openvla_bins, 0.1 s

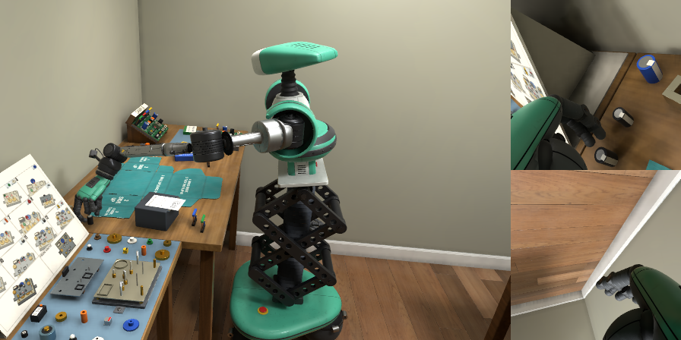R 350 303 2075, 93 22 -31, 18 45 87, 96, tips 15 -12 123, 21 106 124, 4 106 125, -13 107 122, -28 104 102. L -546 148 1323, -7 91 40, 58 -28 76, 34, tips 15 -22 124, 24 -72 125, 6 -71 125, -10 -40 66, -21 -39 59. Base. Camera 1546, 7 -91 -41

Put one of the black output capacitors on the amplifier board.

128 128 128 128 128 128 255 128 128 128 128 128 128 128 128 128 128 128 128 128 128 128 128 128 128 128 128 128 90 128 128 128 128 128 128 128 128 128 128 128 128 128 128 128 128 128 128
